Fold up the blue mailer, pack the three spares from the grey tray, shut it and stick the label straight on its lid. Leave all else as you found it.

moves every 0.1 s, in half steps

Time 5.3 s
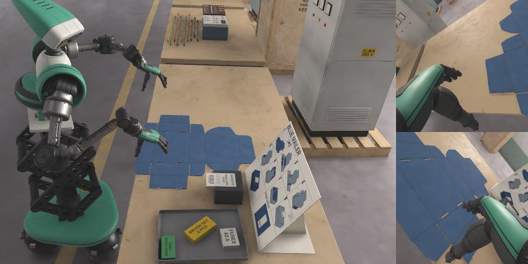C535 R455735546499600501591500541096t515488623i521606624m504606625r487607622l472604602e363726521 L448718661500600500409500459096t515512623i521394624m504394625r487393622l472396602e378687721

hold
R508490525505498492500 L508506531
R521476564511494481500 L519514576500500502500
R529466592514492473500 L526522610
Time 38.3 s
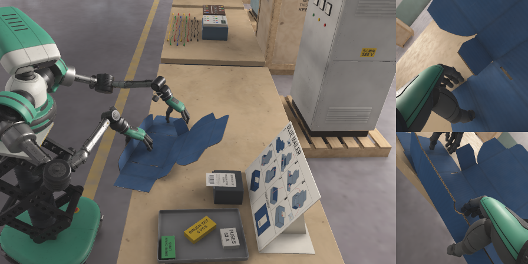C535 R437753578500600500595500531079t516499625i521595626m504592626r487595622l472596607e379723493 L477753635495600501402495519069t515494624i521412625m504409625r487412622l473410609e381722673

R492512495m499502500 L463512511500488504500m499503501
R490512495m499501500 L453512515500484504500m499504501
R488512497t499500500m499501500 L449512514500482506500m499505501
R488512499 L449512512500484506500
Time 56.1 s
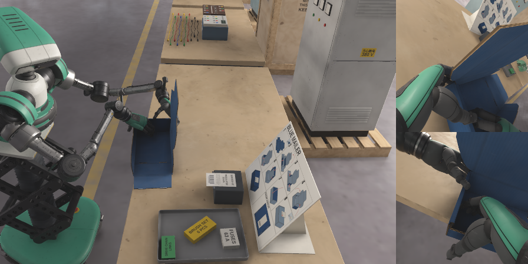C535 R435751610494593535600504506095t514492624i525602625m504601625r487602622l472601604e382733516 L464740615468529410408467522082t517501625i521404625m504403625r488403622l473404606e374734672

Rt501500500i495499501 Lt498502499r500501500
R500500500 L498500500500500500500t498502500m500502500
R498498500t501502500 L496500498500500498500t498502500
R496496500 L492500495498500494500t498502500r500502500
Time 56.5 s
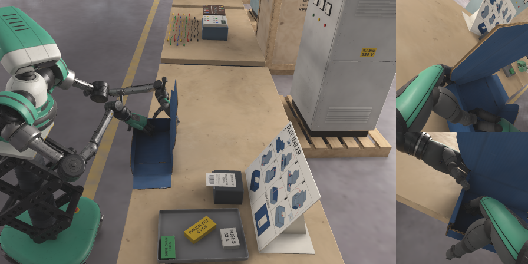C535 R435750610495593535600504506093t515493624i521601626m504601625r487602622l472601604e382733516 L463740615468530410408468522084t516503624i521404625m504404625r488403622l473404606e373734673

R500496500 L488508493495504486500t498501500r500501500
R504498502 L488516493491506479500t497501500
R508500505 L488522493492508475500t495500500
R510500505 L488526493492508475500t491500500
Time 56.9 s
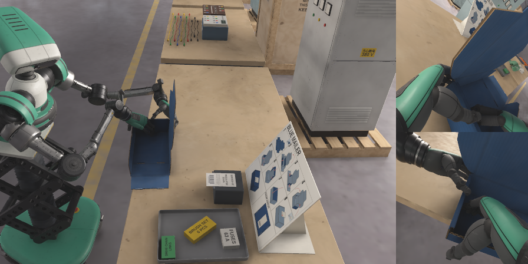C535 R436750611495593535600504506094t515492624i521601626m504601625r487602622l472601604e383733516 L462741614469529410405483527084t527502625i521403625m504404625r488404622l473404606e371737671

L490522493495504484500t488501499
Rt500501501 L492520495t484502499
Lt481502499m501501501
Lt478503499
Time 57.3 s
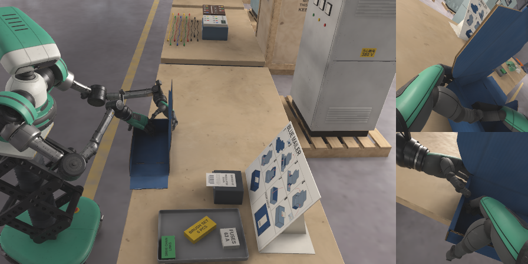C535 R436750611495593535600504506095t514491624i521601626m504601625r487602622l472601604e383733516 L461742614469529409405487528082t531501624i521403625m504404625r488404622l473404606e370739671

Rt501503501 Lt476503499i500502500
L496516496t473503499
Rt501504501 Lt471503499m500501500
Rt501504501 Lt469503498
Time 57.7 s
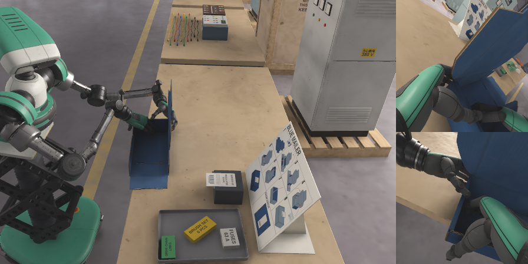C535 R436750611495593535600503506094t515492624i521601626m504601625r487602622l472601604e383733516 L461741614469529409405487528083t528502624i521405625m505405626r488404622l473404606e370739671

Rt501504501 Lt467502497
Lt467502496m499500499
Li500499500m499499499
R504502496498500502500 L498520500502498500500t467501495
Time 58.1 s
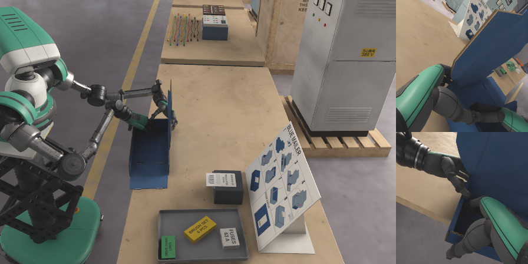C535 R436750611495593535600503506093t515493624i521601626m504601625r487602622l472601604e383733516 L461741614469528409405486528084t525503624i521404625m504404625r488404622l473404606e370739671

R501502486494496502500 L502516506507490515500t466501495m500499500
R498502476492492503500 L503510510512484527500
R496502470490490503500 L507506515514480531500t469499495
R494502473492490501500 L509498517512482529500
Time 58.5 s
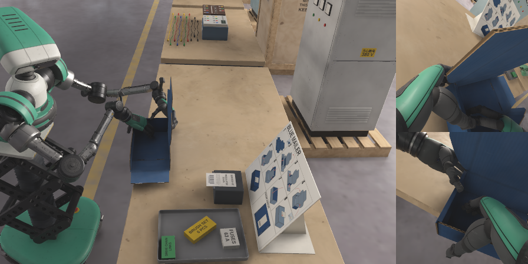C535 R435750606492595530599505510091t516494625i521601626m504601625r487602622l472601604e383732513 L462740615473529408407467517089t511507623i521404625m504404625r488404622l473404606e370737674

L513488521508490527500t480495497
R500504496498498502500t499499500r499499500 L514482521505496518500t486494498
Rt499498500r498498500 L511488517503498508500t492494499
Lt508497503
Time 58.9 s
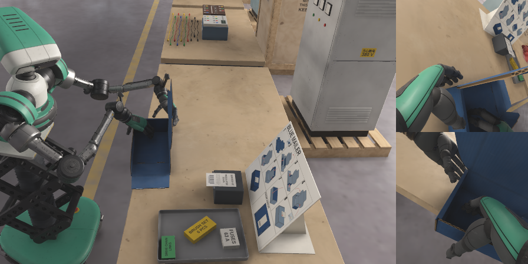C535 R435751604491596528599505513092t515493625i521601626m504601625r487601621l472601604e383731512 L464738618474529408413452509083t492501620i521404625m504404625r488404622l473404606e373732676

R498498500 Lt517500504
Lt519501503
Rr500501500 Lt514501502
Lt508500501
